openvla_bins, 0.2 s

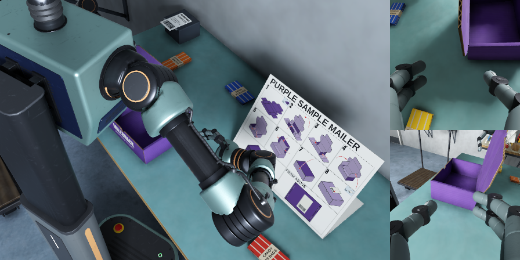R 3 46 1270, -76 -22 61, 53 -76 38, 50, tips 0 -34 146, 12 33 147, -12 33 147. L -248 -243 1525, 55 78 31, -72 63 -29, 81, tips 0 49 146, 12 -48 146, -12 -48 146. Base. Camera 1150, 0 -64 -77

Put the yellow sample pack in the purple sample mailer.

128 128 128 128 128 128 101 128 128 128 128 128 128 128 128 128 128 128 128 128 128 128 163 128 128 128 128 128 128 128 128 128 128 104 137
